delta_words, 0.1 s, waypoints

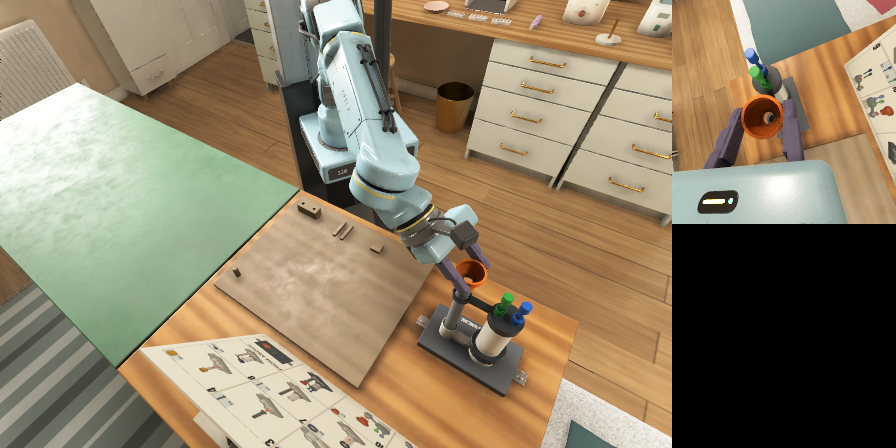R 148 463 259, 56 61 -56, -71 0 -71, 43. Camera 701, -6 77 63, 100 8 0

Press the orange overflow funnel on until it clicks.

R left 1 down 3 tipaway 0 close 10
